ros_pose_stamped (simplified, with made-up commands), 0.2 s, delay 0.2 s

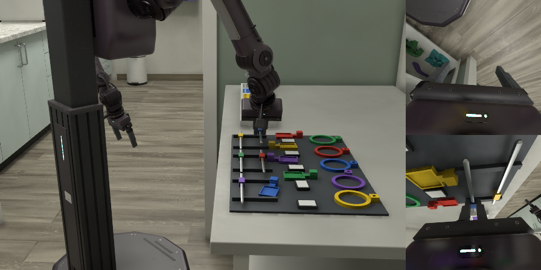R 243 -460 860, 40 40 -82, -71 70 0, 13. L 220 268 638, 30 0 -96, 0 100 0, 110. Base. Camera -733 -1353 1305, 61 72 -33, 76 -65 -1
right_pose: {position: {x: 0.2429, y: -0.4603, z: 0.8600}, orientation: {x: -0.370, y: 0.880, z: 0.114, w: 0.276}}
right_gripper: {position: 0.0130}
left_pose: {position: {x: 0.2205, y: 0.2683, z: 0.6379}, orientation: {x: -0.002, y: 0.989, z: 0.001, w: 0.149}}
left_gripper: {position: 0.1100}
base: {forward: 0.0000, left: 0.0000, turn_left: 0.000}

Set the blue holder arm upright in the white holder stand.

right_pose: {position: {x: 0.2998, y: -0.4234, z: 0.8840}, orientation: {x: -0.441, y: 0.864, z: 0.058, w: 0.236}}
right_gripper: {position: 0.0002}
left_pose: {position: {x: 0.2204, y: 0.2688, z: 0.6377}, orientation: {x: -0.002, y: 0.989, z: 0.000, w: 0.149}}
